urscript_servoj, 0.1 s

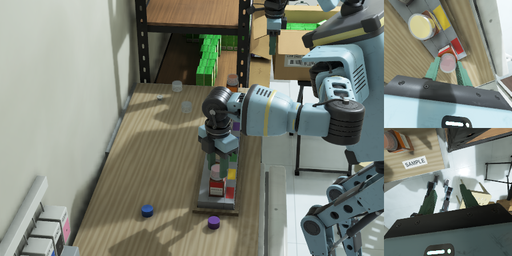R joints 139 15 -91 106 -69 89 -119, 398 -4 180, -1 0 -100, 50 -86 0, 56. L joints 100 127 -72 109 101 -90 -121, 190 648 126, -1 0 -100, -97 26 1, 38. Torso joints 386. Base. Camera -514 1706 1102, 50 -67 -55, -80 -59 -1
servoj([2.4323, 0.2674, -1.5847, 1.8579, -1.2051, 1.5537, -2.0837]) # right
rq_move(125) # right
servoj([1.7512, 2.2093, -1.2536, 1.9088, 1.7612, -1.5714, -2.1065]) # left
rq_move(167) # left
set_torso([0.386])
set_base([0.000, 0.000, 0.0000])

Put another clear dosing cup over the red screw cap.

rq_move(135) # left
set_base([0.000, 0.000, 0.0001])
